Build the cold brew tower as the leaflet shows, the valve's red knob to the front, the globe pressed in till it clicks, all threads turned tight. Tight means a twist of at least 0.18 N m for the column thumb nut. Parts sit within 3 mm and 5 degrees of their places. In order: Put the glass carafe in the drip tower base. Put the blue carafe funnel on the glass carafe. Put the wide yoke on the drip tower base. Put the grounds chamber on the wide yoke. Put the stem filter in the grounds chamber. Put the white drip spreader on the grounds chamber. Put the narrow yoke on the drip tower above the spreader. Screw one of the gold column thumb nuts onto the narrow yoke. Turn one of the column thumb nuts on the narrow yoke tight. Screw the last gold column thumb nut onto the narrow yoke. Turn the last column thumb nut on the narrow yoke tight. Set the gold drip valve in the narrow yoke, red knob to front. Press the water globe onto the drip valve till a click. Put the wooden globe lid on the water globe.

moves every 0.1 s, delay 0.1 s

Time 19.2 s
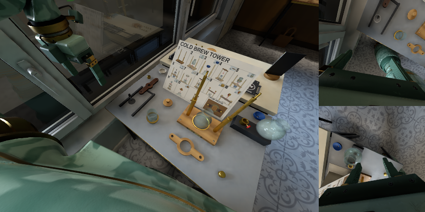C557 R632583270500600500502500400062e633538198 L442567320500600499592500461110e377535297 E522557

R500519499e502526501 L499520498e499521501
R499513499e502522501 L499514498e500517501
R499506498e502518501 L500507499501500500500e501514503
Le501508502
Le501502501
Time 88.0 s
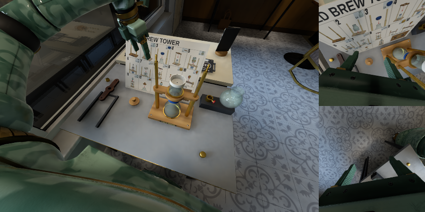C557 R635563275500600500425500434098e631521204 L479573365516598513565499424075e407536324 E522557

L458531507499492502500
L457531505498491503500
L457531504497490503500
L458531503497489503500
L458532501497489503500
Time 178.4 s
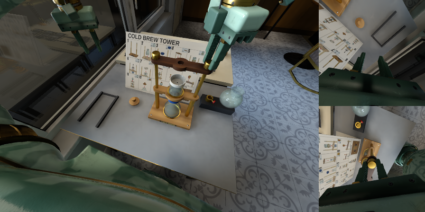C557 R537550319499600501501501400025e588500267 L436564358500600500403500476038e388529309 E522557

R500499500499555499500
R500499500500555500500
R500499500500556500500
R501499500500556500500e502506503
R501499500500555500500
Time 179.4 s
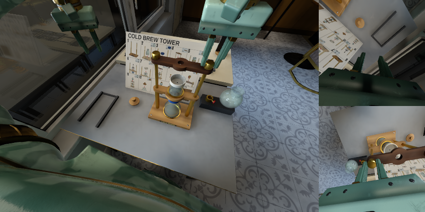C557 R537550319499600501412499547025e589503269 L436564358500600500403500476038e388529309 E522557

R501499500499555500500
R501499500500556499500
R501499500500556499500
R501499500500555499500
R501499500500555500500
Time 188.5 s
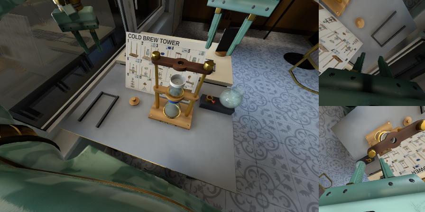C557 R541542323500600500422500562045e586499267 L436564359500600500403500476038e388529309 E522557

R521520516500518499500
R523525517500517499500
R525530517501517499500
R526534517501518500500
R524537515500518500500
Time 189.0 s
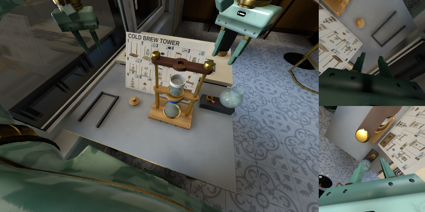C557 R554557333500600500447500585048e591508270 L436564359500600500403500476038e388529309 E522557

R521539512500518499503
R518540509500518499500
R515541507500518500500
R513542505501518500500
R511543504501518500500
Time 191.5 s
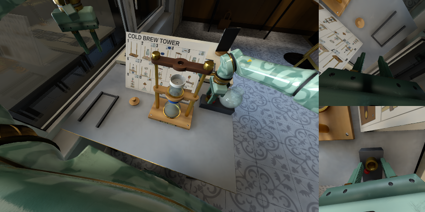C557 R568619341500600501513499599051e595546275 L436564359500600500403500476038e388529309 E522557

hold
hold
R500499500500500500460
R500500500500500500460
R500500500500500500464
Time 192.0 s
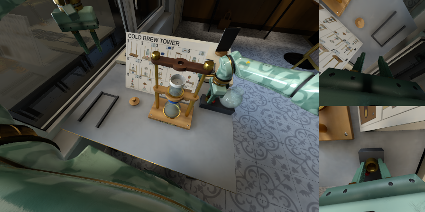C557 R569619341500600501513499599033e595547275 L436564359500600500403500476038e388529309 E522557

hold
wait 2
R500489499
R500478500
R499469500500501500500
R498465500500503500500
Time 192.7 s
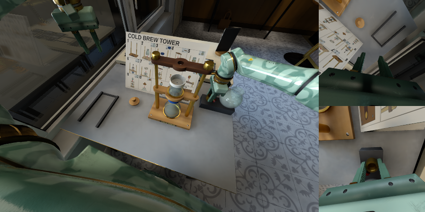C557 R568613341500600501513499599033e596542275 L436564359500600500403500476038e388529309 E522557

R496460500500506500500
R494455500500509500500
R491450499500511500500
R490448499500513500500
R490447499499515500500
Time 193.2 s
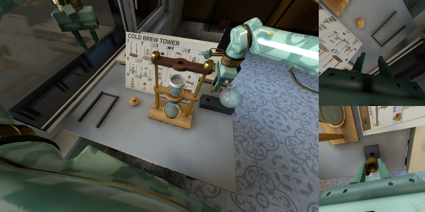C557 R565590341500600502528498596033e595528274 L436564359500600500403500476038e388529309 E522557

R489446499499515501500
R487446499500515501500
R485448497500516500500
R481449496500517500500
R477451494500517500500
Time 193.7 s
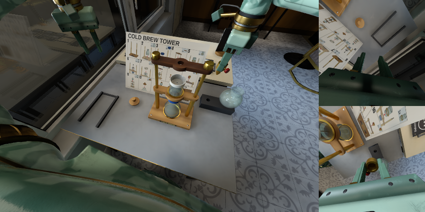C557 R558562340499600501555500584033e588513274 L436564359500600500403500476038e388529309 E522557

R472455491500517500500
R467460489500517500500
R462467487500517500500
R459474485500517500500
R461480484500515500500
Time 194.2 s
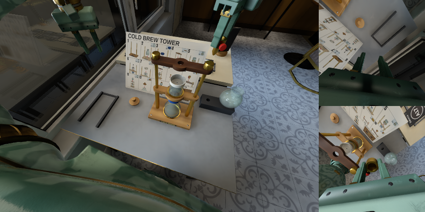C557 R541541335499600501578500562033e577502274 L436564359500600500403500476038e388529309 E522557

R464484485500514500500
R467490487500513500500
R470494488500511500500
R474501489500510500500
R478506490500508500500
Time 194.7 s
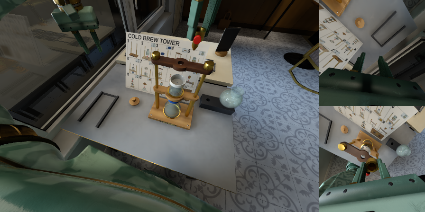C557 R523536328500600501591499541033e568499274 L437564359500600500403500476038e388529309 E522557

R486511493499505501500
R493513496
R497509499500501500500
hold
R500499499
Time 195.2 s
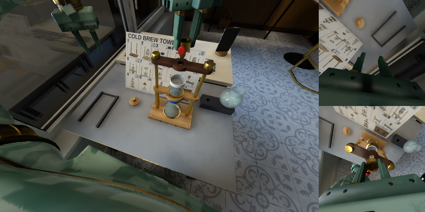C557 R517541326500600500594500535033e568502276 L436564359500600500403500476038e388529309 E522557

hold
hold
R500499499
R500500499500498500500
R500501499500496501500
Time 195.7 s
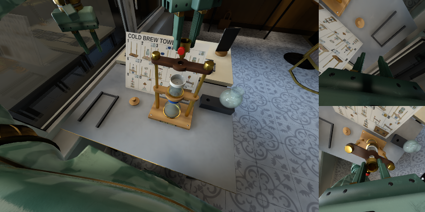C557 R517541326500600501593500536033e568502276 L436564359500600500403500476038e388529309 E522557

R500502499500495501500
R500503499
R500503499500498500500
R500504499
R500504499
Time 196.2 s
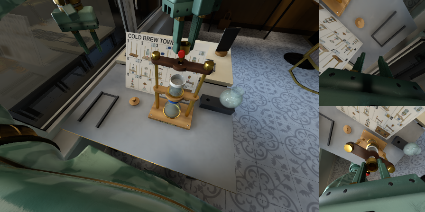C557 R517544326499600500591500541033e569503276 L436564359500600500403500476038e388529309 E522557

R500504499
R500504499
R500505499
R500505499
R500504499
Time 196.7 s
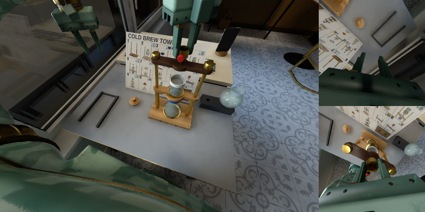C557 R517547326499600500591500541033e570505277 L436564359500600500403500476038e388529309 E522557

R500504499
R500504499
R500505499
R500505499
R500504499
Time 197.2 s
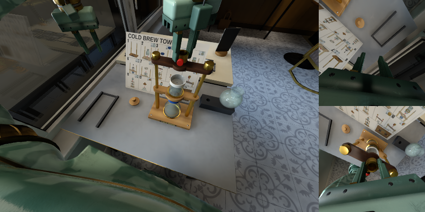C557 R517550325499600500591501541033e571507278 L436564359500600500403500476038e388529309 E522557

R500504499
R500504499e501506503
R500504499
R500503499
R500499499
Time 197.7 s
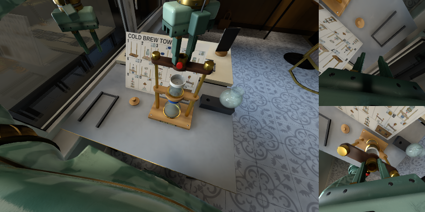C557 R518551326499600501591500541033e572509278 L437564359500600500403500476038e388529309 E522557

hold
hold
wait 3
R500499500500500500515
hold
hold
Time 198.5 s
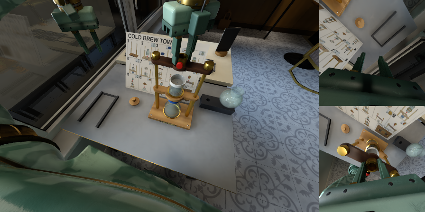C557 R517551326499600500591501541048e572509278 L436564359500600500403500476038e388529309 E522557

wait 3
E498493
E492472
R500500499 E484447
E479431
E482439
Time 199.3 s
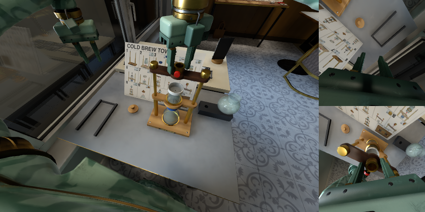C549 R514553325499600500590501544048e570511280 L432566355500600500404500472038e385531303 E520549

hold
hold
hold
hold
hold
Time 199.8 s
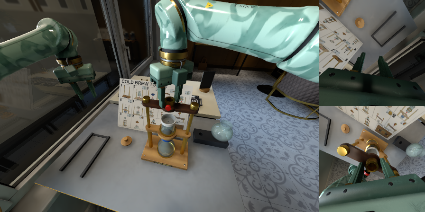C539 R509556324499600500587501549048e568514282 L425569349500600500405500467038e382534295 E517539

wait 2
R500489499
R501479500
R505476502501500500500
R512479505501499500506
R524485511501498500500
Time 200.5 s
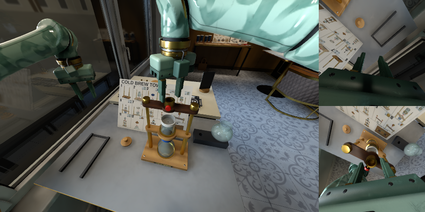C539 R511549325499600501587500549048e567509279 L426569349500600500405500467038e382534295 E517539

R533492516501496501513
R540498518502495501500
R544503519502494501507
R546510518502493501500
R547516516501491501508
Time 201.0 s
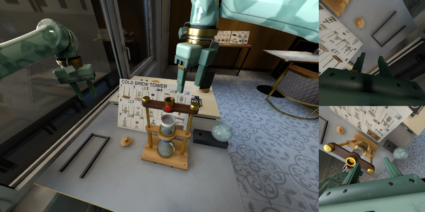C539 R530547334497600504582500557068e579510277 L425569349500600500405500467038e382534295 E517539

R546523513501489500500
R544528510500489500500
R542532507500488500500
R541534505500488499500
R540535502499489498500
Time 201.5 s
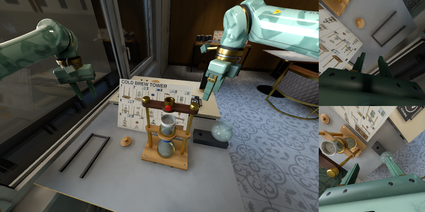C539 R554561340495600504569501573076e593519275 L425569349500600500405500467038e382534295 E517539

R539536499499489498503
R536535497499490499500
R533533495499492498500
R527529496499494498500
R522527496499495499500
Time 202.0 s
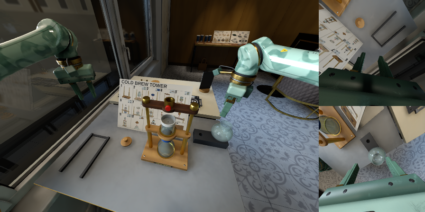C539 R574580339498600501555500584079e603528272 L425569349500600500405500467038e382534295 E517539

R517524496499496499500
R513522497500496499500
R509519498
R506517499500499499500
R502509499
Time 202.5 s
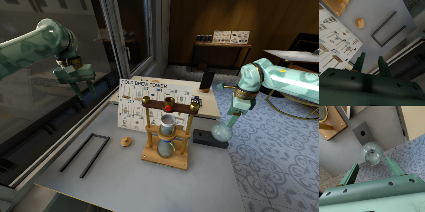C539 R581592338499600500549500587079e607534270 L425569349500600500405500467038e382534295 E517539

R500503499
hold
hold
R498505501501500500500
R496510503
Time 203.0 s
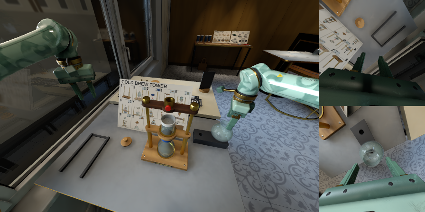C539 R581595338500600500549500587079e607535270 L425569349500600500405500467038e382534295 E517539

R496513502501500501500
R498512501
R500511499
R500510499
R500506499
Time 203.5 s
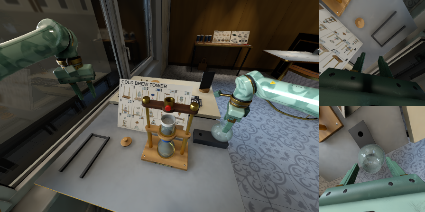C539 R580602339499600501549499587079e607539271 L425569349500600500405500467038e382534295 E517539

hold
R500499500
R500499500500500500460
R500500500500500500460
R500500499500500500460
R500499499500500500490
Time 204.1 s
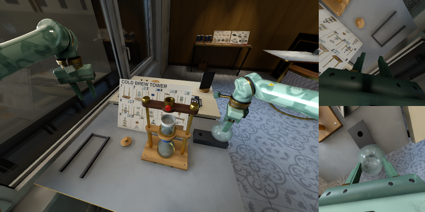C539 R580602339499600501549499587053e607539271 L425569349500600500405500467038e382534295 E517539

R500499499500500500490
R500499499500500500490
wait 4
R500490500
R499479500
R495471500
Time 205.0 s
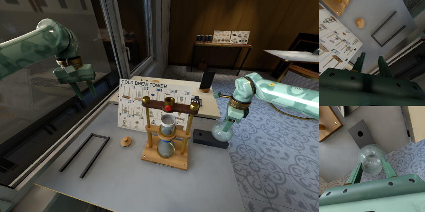C540 R580599339499600501549499587054e606537271 L425569349500600500405500467038e382534295 E517539

R490468500
R485465501
R481462501
R477459501501500501500
R475456501
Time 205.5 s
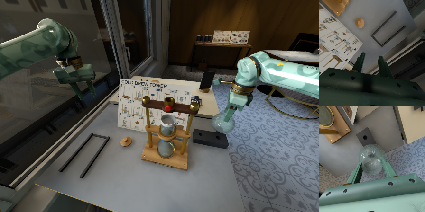C539 R573581340499600501549499587054e602527272 L425569349500600500405500467038e382534295 E517539

R473455501
R471455501501501501500
R471455501
R471455500
R471456500500500501500
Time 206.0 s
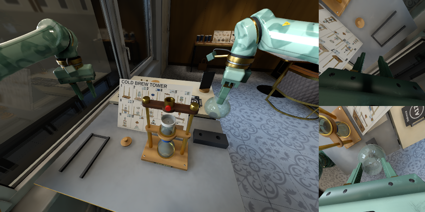C539 R558558340497600503550499587054e590514275 L425569349500600500405500467038e382534295 E517539

R470457499501500501500
R469458497501501501500
R468459494
R466461492500502501500
R464463489
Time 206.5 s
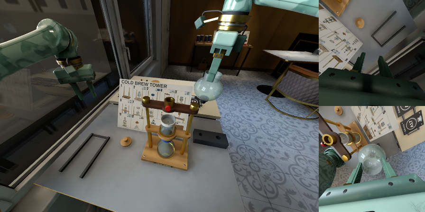C539 R541536338496600503551500586054e572502275 L425569349500600500405500467038e382534295 E517539

R464467486500502500500
R464472484500502499500
R466478484500502499500
R469483484500501499500
R472488484499501499500
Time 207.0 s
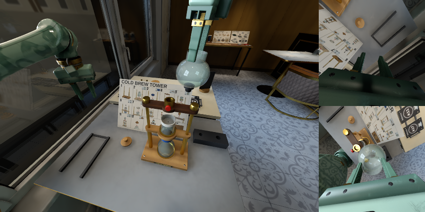C539 R522521331497600503554499584054e556496272 L426569349500600500405500467038e382534295 E517539

R475492485
R477498486499500499500
R481502488
R486508492
R493511495500500500500
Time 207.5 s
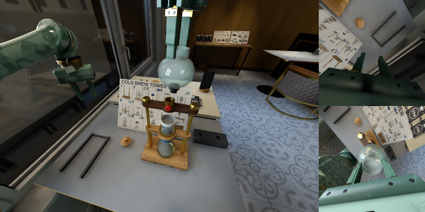C539 R510520324499600501554500584054e551494270 L426569349500600500405500467038e382534295 E517539

R497508497
hold
hold
hold
hold
R501501499499500499500
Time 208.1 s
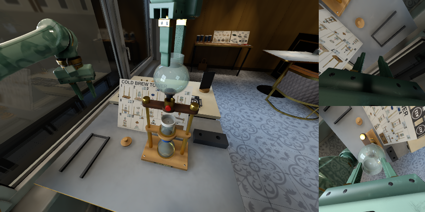C539 R509523323499600501554500584054e552495271 L426569349500600500405500467038e382534295 E517539

R500503499
R499504499
R500504499
R501504499
R500504499
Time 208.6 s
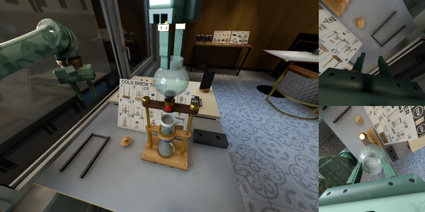C539 R509525323500600500554500584054e553496272 L425569349500600500405500467038e382534295 E517539

R500504499
R500504499
R500504499
R500504499
R500504498
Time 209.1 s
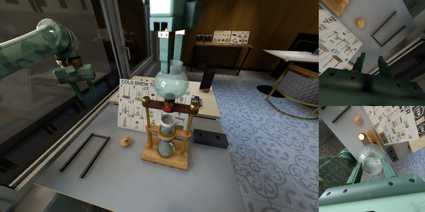C539 R509528324500600501554500584054e555497273 L425569349500600500405500467038e382534295 E517539

R500504498
R500504498
R500499499500500500500
R500499499499500500500
hold
